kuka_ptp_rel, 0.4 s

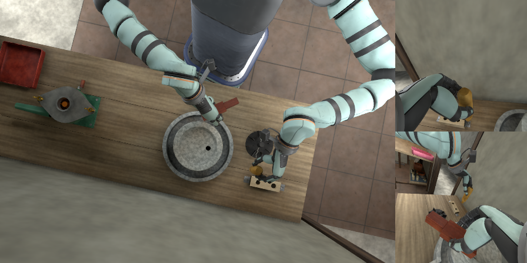R joints 92 26 -61 83 104 -70 46, 498 136 226, -24 19 -95, 60 80 0, 27, tips 13 19 105, 17 58 106, 3 58 106. L joints 53 78 -36 111 68 -78 131, 597 330 220, 43 -40 -81, -68 -73 -1, 22, tips 13 -20 104, 17 -55 105, 3 -55 105. Torso joints 213. Base. Camera 630 138 1076, -6 -2 -100, -47 88 1

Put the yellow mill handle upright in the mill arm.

R: PTP_REL {A1 -1.92, A2 7.96, A3 1.02, A4 -2.40, A5 -1.45, A6 0.24, A7 2.66}
R: GRIP(12.5)
L: PTP_REL {A1 3.98, A2 -0.10, A3 0.67, A4 6.16, A5 5.50, A6 -3.85, A7 0.02}
L: GRIP(7.3)
